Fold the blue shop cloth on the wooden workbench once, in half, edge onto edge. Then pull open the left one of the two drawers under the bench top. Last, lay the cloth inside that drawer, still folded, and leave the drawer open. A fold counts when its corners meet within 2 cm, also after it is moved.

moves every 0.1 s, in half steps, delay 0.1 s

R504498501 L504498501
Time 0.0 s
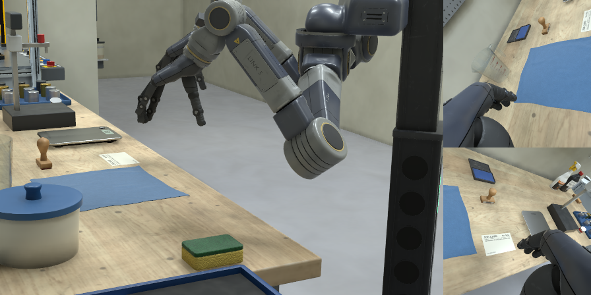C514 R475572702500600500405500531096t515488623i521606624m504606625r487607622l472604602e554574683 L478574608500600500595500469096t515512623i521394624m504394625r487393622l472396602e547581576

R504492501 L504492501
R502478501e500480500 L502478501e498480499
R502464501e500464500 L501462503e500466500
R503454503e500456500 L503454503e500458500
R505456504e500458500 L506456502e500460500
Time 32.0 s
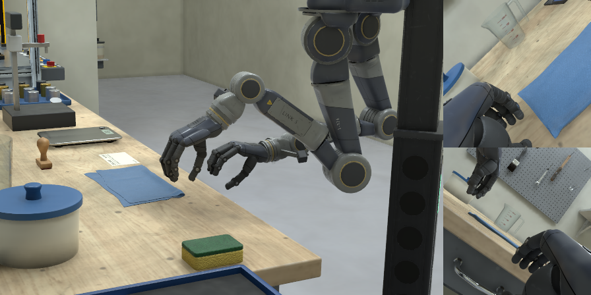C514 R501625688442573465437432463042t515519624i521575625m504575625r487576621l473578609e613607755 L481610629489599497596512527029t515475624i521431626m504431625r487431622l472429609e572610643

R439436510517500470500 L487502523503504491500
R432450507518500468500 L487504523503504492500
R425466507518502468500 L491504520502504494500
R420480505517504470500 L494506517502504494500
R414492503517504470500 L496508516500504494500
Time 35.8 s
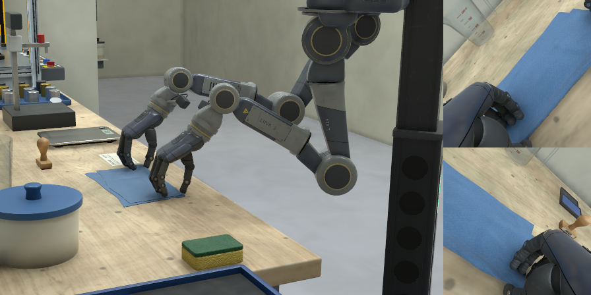C514 R450622691501600500410501456021t515529624i521565625m504566625r487561621l472563609e543591725 L475622640501600500598499520029t515475624i521431625m504431625r487431622l472429609e567611642

Rt501516495i500493498m500496499 Li500505500m500505500r500506500l500505500
Rt502518494i500491497m500494499r500499500l500499500 L504508501t500496500i500505500m500505500r500506500l500505500
Rt501514495i500492497m500495499r500498500l500498500 Lt500496500i500505500m500505500r500506500l500505500
R503508503 Li500505500m500505500r500506500l500505500
Ri499494499m500498500r500498500l500498500 Lt499496500i500505500m500505500r500506500l500505500
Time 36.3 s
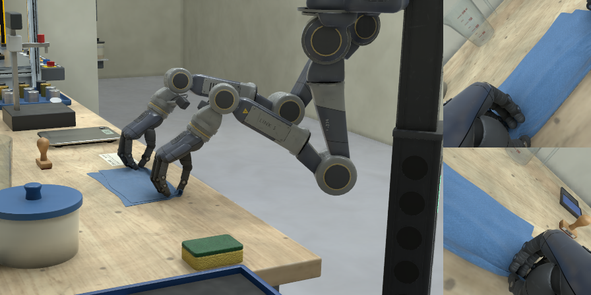C514 R449622691501600500410501456000t516544620i521558623m504561623r488560621l472562609e543591725 L475622640501600500598499520014t516468624i521438625m504439625r487441622l472437609e566611642

Rm500498500 Lt499496500i500505500m500505500r500506500l500505500
Rt501507498m500497500r500498500 Lt499495500i500506500m500505500r500506500l500505500
R505510504t501508497i500493498l500498500 L504510501t500495500i500506500m500505500r500506499l501505500
Rt501509497m500497500r500498500 Lt500495500i500507500m500505500r500506499l501505500
Ri500492498l500498500 Lt500494500i500501500m500505500l500505500
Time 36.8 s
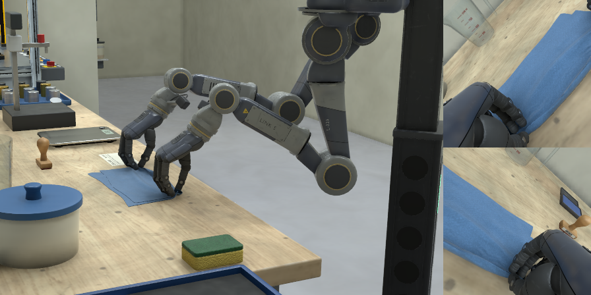C514 R450622691500600500410500456000t516544620i521558624m504559624r488558621l472560609e543591725 L475622640500600500598500520003t515463625i521444626m504446626r487450622l472445609e566611642

L506510500t500494500i500500499m500506500l500505500
Rt501510496m500496499r500499500l500499500 L506508500t499493500i500499499m500506500l500504500
Ri500491497r500498500l500498500 Li500498499m500501499
Rm500496499 Lt500488496i500509497m500503498
Rt501511496 Lt501478492i499515494m501508496
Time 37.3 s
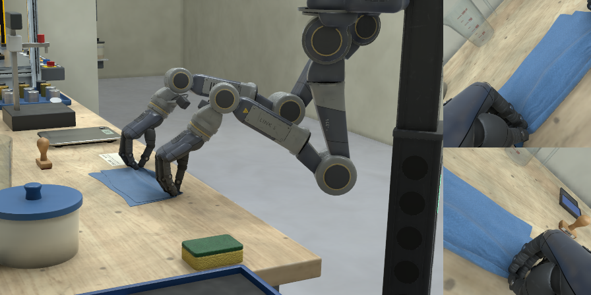C514 R449622691500600500410500456000t516544621i521558624m504558624r488555621l472557610e543591725 L475621640501600500598499519000t516459626i521446626m504449626r487453621l472451609e566611642

Lt502473489i499518493m501511496
Rm500496499 L503508499
Ri499490497r500499500
Rl500499500
Rt501512495
Rm500495498r500499500
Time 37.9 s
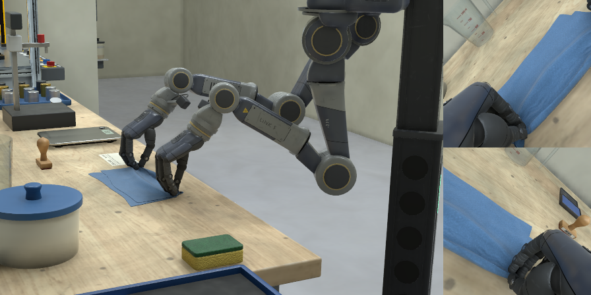C514 R450622691500600500410500456000t516544621i521557625m504557624r488554621l472556609e543591725 L475621641501600500598499519000t515458625i517449626m503451627r487453621l472451609e566611642

R503510503 L503506499
R501502503i500490496 L503500499
R501492503 L501492496
R500484500m500496499 L499484496
R500478500t501512495i499489496l501499500 L501480498
R502484501r500499500 L502486501m501505497
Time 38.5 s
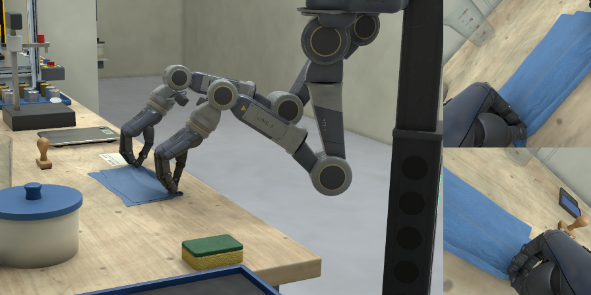C514 R449619691501600500410501456000t515549620i522555624m504554623r488553621l472555609e542590724 L474618640502600500598498520000t514457625i517448626m504454625r487453621l472451609e563611643

R502492501
Rm500498500l500499500
Lm500505497
Rm500498499 Lt500500499i504502499m499496500r500496500l500496500
Rt502509497i499490497r500499500
Rl500499500 Li503502499
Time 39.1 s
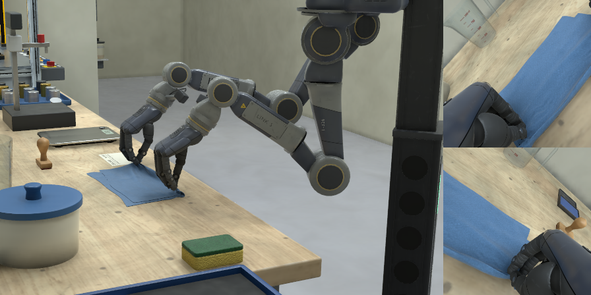C514 R449619691501600500410501456000t515549620i522555625m504553623r488552621l473554609e542590724 L474618640502600500598498520000t515458625i520448626m504452625r487450621l472449609e563611643

Lt501492497i501506498m501500500
Rt502509496i498489496m500498500r500499500 Lt501493498i500505499
Rt503510496r500499500l500499500 Lt500494498i500504499m500501500
Lt500496499i499503499m499500500
Rm501497499r500499500l500499500 Lt500496499
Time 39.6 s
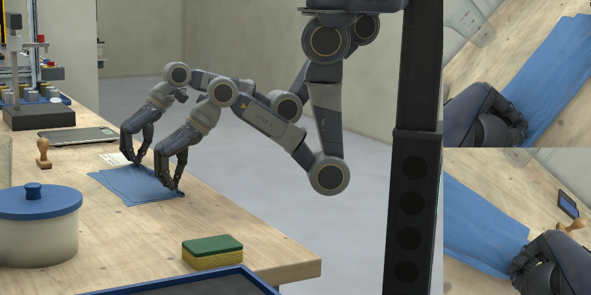C514 R449618691501600500410501456000t514550621i521555625m504553624r488551621l472553610e542590724 L475618640502600500598498520000t515458625i521448626m504451625r487449621l472447609e563611643

Rt503510495i500488495r500499500l500499500
Li500503499
Ri499488495r500501500
Rl500501500 Lm501500500
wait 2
Rt501502499i500493498m500499500
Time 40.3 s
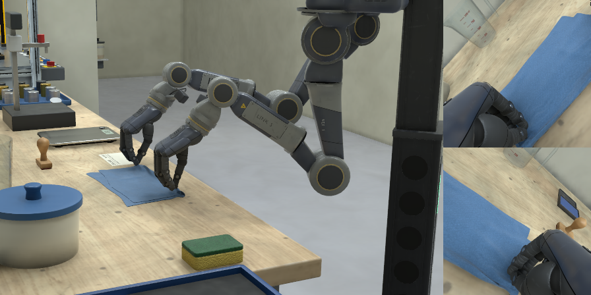C514 R449619691501600500410501456000t514550621i521555625m504552624r488551621l472553610e542590724 L475618640502600500598498520000t515458625i521448626m504450625r487449621l472447609e563611643

Rt500494502i500498500m499501501
Rt500493502i500499500m499502501
hold
Rm500501500
Rt501501499i500498499m500499499
Rt502509496i500494497m501497498
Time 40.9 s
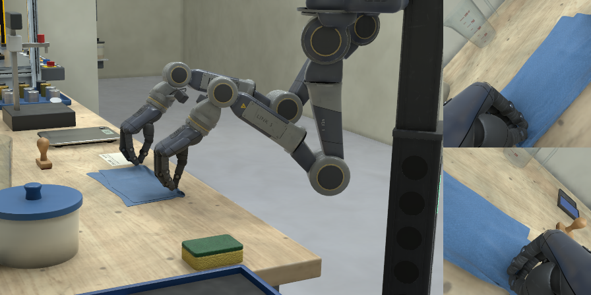C514 R449619691501600500410501456000t514544622i521554625m504554625r488551621l472553610e542590724 L475618640502600500598498520000t515458625i521448626m504450625r487449621l472447609e563611643

Rt503516493i499490496m501495498
Rt502513495i499492497m500497499
Rt500494502i500498501m500498501
Rt500494503i500498501
Ri500498501
Lt500496498
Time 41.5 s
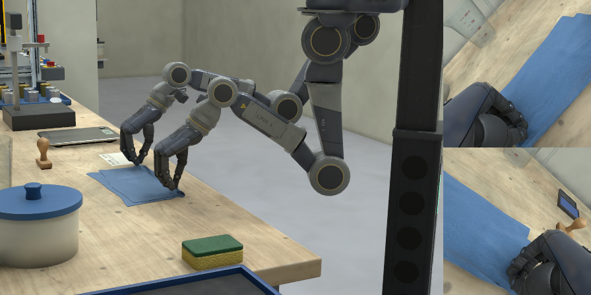C514 R449619691501600500410501456000t514541623i522553626m504551625r488551621l472553610e542590724 L475618640502600500598498520000t515458625i521448626m504450625r487449621l472447609e563611643

Rt500501501
Rt501504498i499496498m500498499
Rt502512495i499492497m500496498
Rt502515493i499491496m500495498 Lt500495499
Rt502506497i500498499m500498499
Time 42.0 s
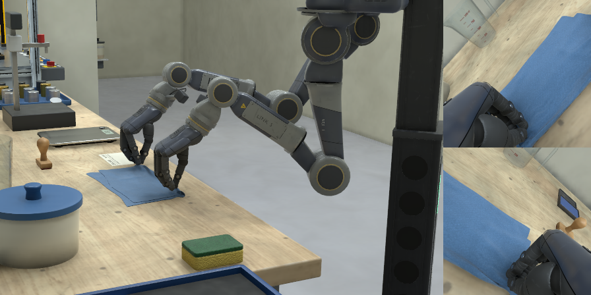C514 R449619691501600500410501456000t513542623i521549625m504550625r488551621l472553610e542590724 L475618640502600500598498520000t515458624i521448626m504450625r487449621l472447609e563611643

Rt501501499i500501500m500499500
Lt500496499
hold
Rt501503499
hold
Rt501503499
Ri501502501
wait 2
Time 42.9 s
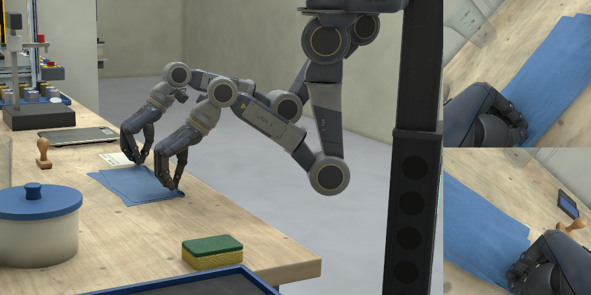C514 R449619691501600500410501456000t513540623i522549625m504549625r488551621l472553610e542590724 L475618640502600500598498520000t515458625i521448626m504450625r487449621l472447609e563611643

hold
hold
hold
Ri499499500
hold
Rt500503500
Ri500498499
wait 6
Rt501503500
hold
Rt501503499i499498499
Rt501503499
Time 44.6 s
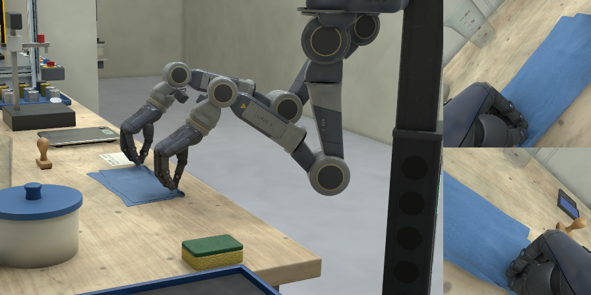C514 R449619691501600500410501456000t514542624i522551625m504550625r488551621l472553610e542590724 L475618640502600500598498520000t515458625i521448626m504450625r487449621l472447609e563611643

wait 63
R496496499499500504500m500500499 L496496499499500502500
R489494494497500508500t501498500i500502500m500505500r500505501l499505500 L490494498500500506500t500502499i500498500m499495500r500495501l499495501
R484494492497500509500t501486501i501514502m500511501r499515501l499515501 L484492496498498510500t500514500i501486501m499484501r500484502l499485501
R482492491497500509500t500476501i501520501m499521501r500526501l500525500 L483492494498498512500t500522500i501480500m500477502r499475501l499477500
R480490491495500509500t500477500i499521500m500523500r500521500 L481492493498498512500t500523500i499481500m500478500r501480500l500483500
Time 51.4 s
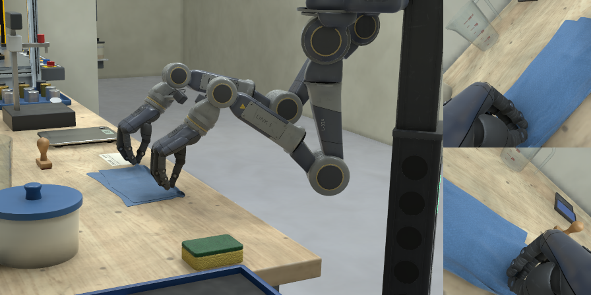C514 R446618689496600498410496456007t514535624i522558626m504557625r487560622l471562610e541589724 L471617639497600500598503520008t515464625i522442626m504441626r487440623l471438610e563611643

R481492489494500511500i499516499r501511499l501512499 L481494493497498509500i499485499r501489499l501487499
R480496491497500509500t501494500i499509499r500505499l501506499 L481496495497498509500m500493498r501495499l501493499
R480498491497500508500 L480498497499500508500l501495499
R478502490m500501500 L481502495m500499500
R480508491 L481506493499500502500r500499500
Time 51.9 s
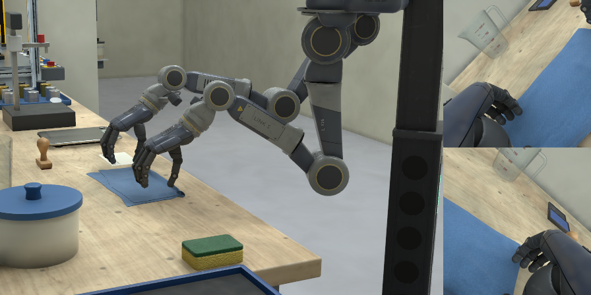C514 R439617686489599495411488456046t515516624i521577625m504577625r487578622l473580609e539587723 L465617637489599498597511521046t515484624i521423626m504422625r488423622l472420609e561611643

R487510495 L487510495
R494512498 L494514498
R500510500 L500512500
R504506501 L504508501
R504504501 L504504501
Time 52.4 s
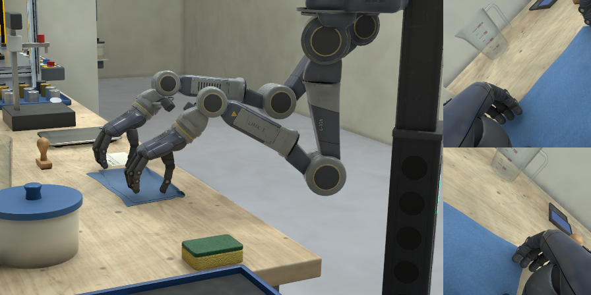C514 R436620685489599495411488456047t515516625i521577625m504577625r487578622l473580609e538585723 L462620636488599497597512521047t515484624i521423626m504422625r488422622l472420609e561611643

hold
hold
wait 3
R504496501
hold
hold
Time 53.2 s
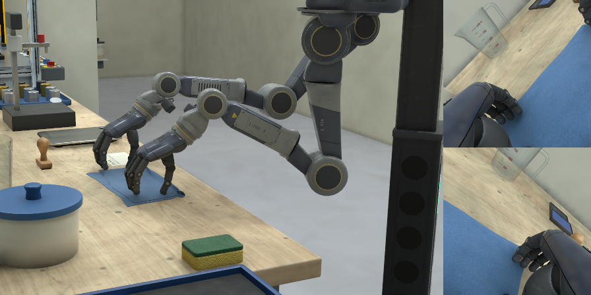C514 R436620685489599495411488456047t515516625i521577625m504577625r487578622l473580609e538585723 L462620636488599497597512521047t515484624i521423626m504422625r488422622l472420609e561611643

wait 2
R502500501 L502500501
R507502505 L507500505
R514500509 L514500509
R522500516 L520500516
R530500522 L529500521
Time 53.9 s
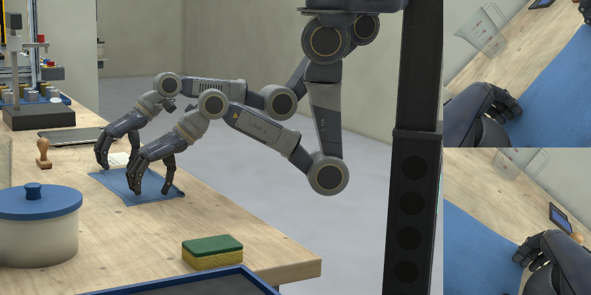C514 R438621686489599495411488456046t515516625i521577625m504577625r487578622l473580609e540588724 L464621637488599497597512521046t515484624i521423626m504422625r488422622l472420609e564611643

R539500529t500499500 L537500526
R547502534 L545502533
R551502535 L548502537
R552502538t500498500 L551502535t501502500
R552502538 L550502537
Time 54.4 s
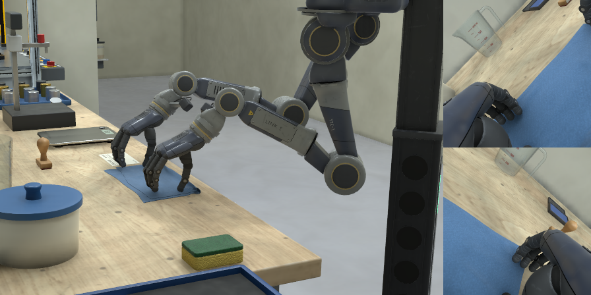C514 R449621694488599495411487456046t515517624i521577625m504577625r487578622l473580609e550597728 L474621645488599497597512521045t514483624i521423626m504422625r488422622l472420609e576609640

R552504538 L550502537
R545504533t500497500 L544502533
R535502526 L535502526t501503501
R524502517 L522502516
Rt500497500 Lt501503501
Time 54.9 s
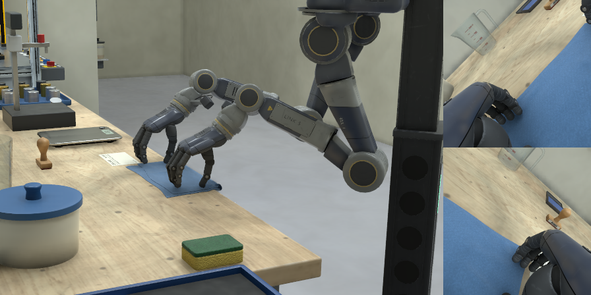C514 R460621703488599495411487456046t515516624i521577625m504577625r487578622l473580609e558603732 L485621653488599497597512521046t515483624i521423626m504422625r488422622l472420609e584606636

hold
L502504501t501504500
hold
R502502501
R502494501 L502494501t502504500
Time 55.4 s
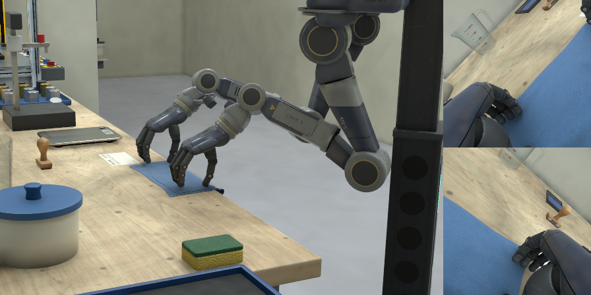C514 R461621703489599495411488456047t515516624i521577625m504577625r487578622l473580609e558603732 L486621654488599497597512521046t515484624i521423626m504422625r488422622l472420609e584606635

R500480500 L502480501
R506468502498500506500t500499500 L508468503501502504500t501501500
R516464508496500511500t500501500 L518464504499504508500t499498500
R533476514492502516500 L533476508497506514500
R546494521490502522500t500502500 L547494512497508520500
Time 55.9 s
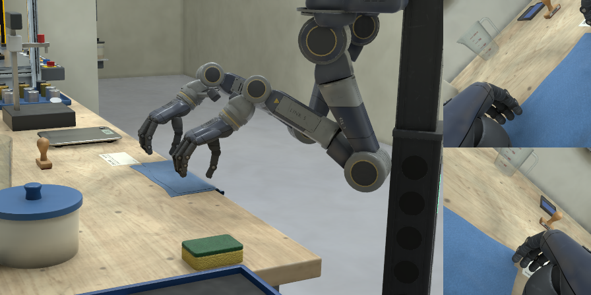C514 R465614705480597491412478458048t515515624i521577625m504577625r487578622l473580609e563605733 L490614655481598497596520518048t515485624i521422626m504422625r488422622l472420609e588605633

R553506525489502526500 L555506518496512524500
R553510525487502525500t500501500 L555508518496512524500
R544510520488502521500 L546508514499510521500
R531506515492502516500 L534506512499508515500
R517504511497502509500 L519504507499506508500
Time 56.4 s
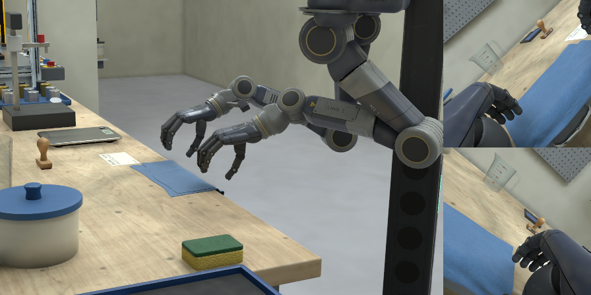C514 R475616710462591482418458462047t515516624i521577625m504577625r487578622l473580609e585611740 L501616659464593497593536508047t515485625i521422626m504422625r488422622l472420609e611586622

R507502505499500504500 L508502503
hold
hold
hold
hold
R503500499
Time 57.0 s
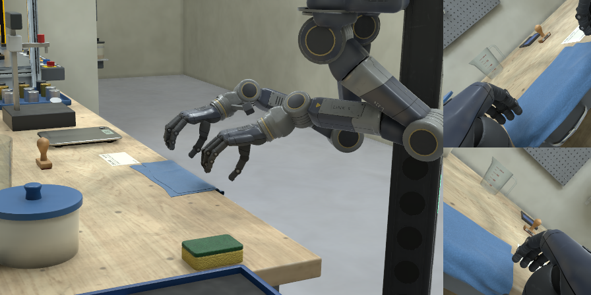C514 R475616711460590482418456462047t515516624i521577625m504577625r487578622l473580609e587611740 L501616659463593497592537507047t515485625i521422626m504422625r488422622l472420609e612584621

L501500498
hold
hold
R487496495501500496500 L492498493499496496500t500498500i500502500m500502500r500502500l500502500
R472492490503500492500 L484494486502494490500t500490500i500511500m500510500r500510500l500511500
R452488485506498489500 L474492478501492485500t500488500i500512500m500512500r500512500l500513500
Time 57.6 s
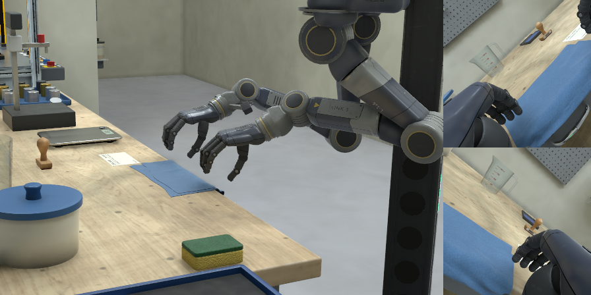C514 R473616710463591483417459462047t515516624i521577625m504577625r487578622l473580609e582611739 L500616658466594497594534510042t515482625i521425626m504425625r488425622l472423609e609587622

R441488481507498488500 L467492473502490482500t500488500i500512500m500512500r500512500l500511500
R435490481507498486500 L461492471503490480500t500496500m500506500r500505500
R435494481507498486500 L461496471503490480500t500496500m500503500r500503500
R437500481507498486500 L462504469503490480500t500497499i500502499
R438504482505498487500 L465508468502490482500t500491498i500505499m500503499
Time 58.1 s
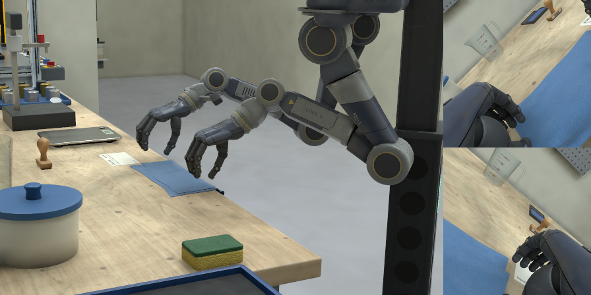C514 R455615704476596488413474457047t515516624i521577625m504577625r487578622l473580609e559603733 L490615649484599497597516520019t515471624i521437625m504436626r488436622l472434609e590603633

R448506485504500489500 L470508472503492486500t500498500i500499500m500501500
R458506487505500493500 L474508478502494490500
R470504489504500495500 L481506482501496492500m500499500
R479502493503500497500 L490502488502496494500i500499500
R491500497501500498500 L496500494t500501500
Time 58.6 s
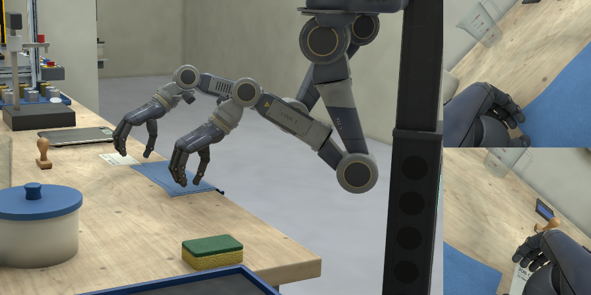C514 R444617701484598492412482456047t515516624i521577625m504577625r487578622l473580609e547596731 L483617643495600499597505525017t515469624i521437625m504437625r488436622l472434609e577609639

hold
hold
hold
hold
hold
R501506503 L501506503491500495500
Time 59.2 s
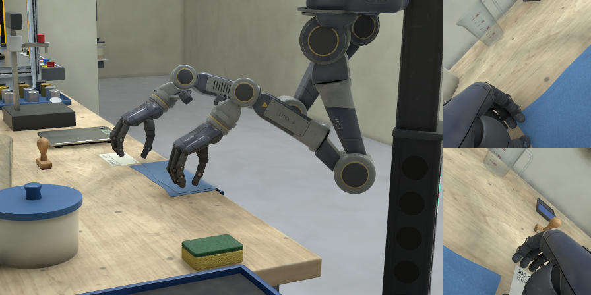C514 R444617701484598492412482456047t515516624i521577625m504577625r487578622l473580609e546595730 L483618643495600499597505525018t515470624i521437625m504437625r488436622l472434609e577609639

R499512504500498500500 L501514504484500492500
R499516504 L501516504486500493500
R501514503 L501516503491500495500
L504508501
L504502499498500499500
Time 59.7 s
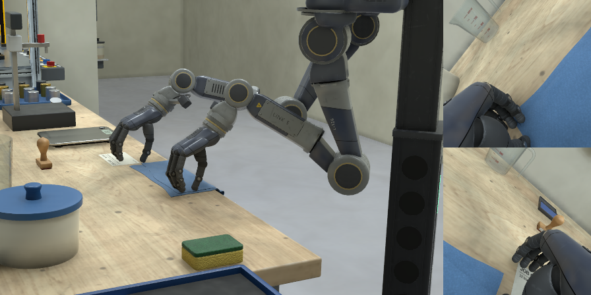C514 R443620701485598492412483456047t515516624i521577625m504577625r487578622l473580609e547596731 L483621644501599489597502525018t515470624i521437625m504437625r488436622l472434609e574609639

R502498501
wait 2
R502500501
L502500501
R504502501 L502502501
hold
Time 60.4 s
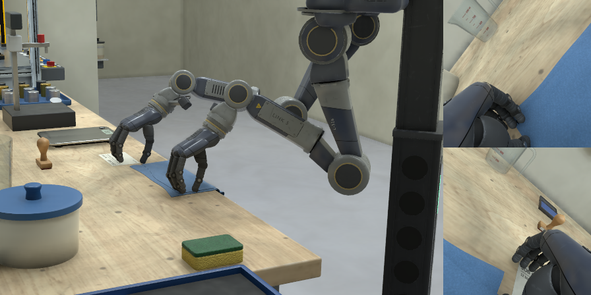C514 R443620701485598492412483456047t515516624i521577625m504577625r487578622l473580609e547596731 L483621643501599489597502525018t515470624i521437625m504437625r488436622l472434609e574609639

R502500501
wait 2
R500502500 L502500501500498500500t500509500i500490500m500491500r500491500l500492500
R497502497 L499502497500492500500t500510500i500486500m500489500r500490500l500490500
R493502495t500499501 L495502496501488498500t500510500i500485500r500491500
R489504494 L495502496501488498500i500489500
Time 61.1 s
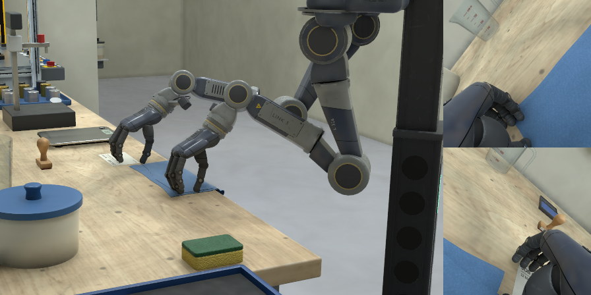C514 R443620701485599492412483456047t515516624i521577625m504577625r487578622l473580609e546595731 L483622643501599489596502529032t515476624i521429625m504429625r488428622l472426609e573610639

R486504493 L495502496500488500500t500505500i500492500
R484504492t500501500 L495502496500490500500
R484504492t500502500 L497502497501490498500i500497501
R484504492 L497502497501492498500t500499500i500497501r500502500l500502500
R486504493t500502500 L499502497498494499500t501491499i500503500m500502500r500503500l500503500
